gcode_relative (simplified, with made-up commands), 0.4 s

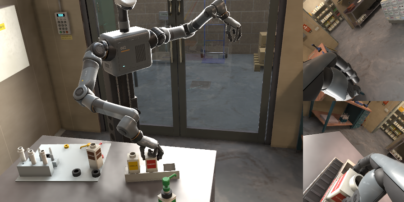R 633 -253 991, -2 0 -100, 55 83 -1, 50, tips 16 11 124, 26 78 125, 6 78 125, -13 42 56. L 427 538 1379, 0 0 -100, -90 -44 0, 5, tips 17 -36 124, 24 -57 125, 6 -57 125, -13 -40 67. Base. Camera 1709 -929 1906, -76 49 -43, 57 82 -7

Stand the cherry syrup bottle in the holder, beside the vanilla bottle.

T1 G91 G1 X0.6 Y-0.4 Z-1.3 A0.0 B0.0 C0.0 S55.5
T1 M100 (thumb) -2.2 -31.6 5.1
T1 M100 (index) 1.0 16.4 2.3
T1 M100 (middle) 0.0 18.5 4.4
T2 G91 G1 X0.0 Y0.0 Z0.0 A0.0 B0.0 C0.0 S4.9
